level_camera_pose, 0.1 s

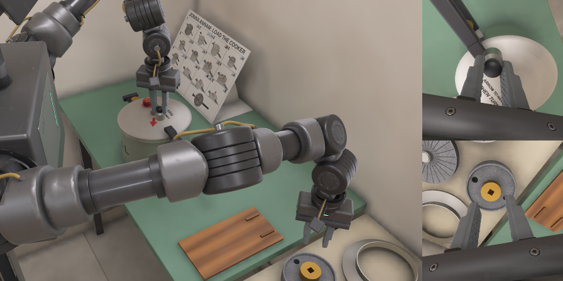R 262 791 650, 0 100 0, -98 0 22, 32. L -121 726 1057, 0 100 -1, -97 0 24, 21. Base. Camera 988, 2 62 78, 100 -3 0
R566698412500600500402500522032 L470682514500600499403500524021 B500500500

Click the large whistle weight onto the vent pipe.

L466679529500600500403500524000
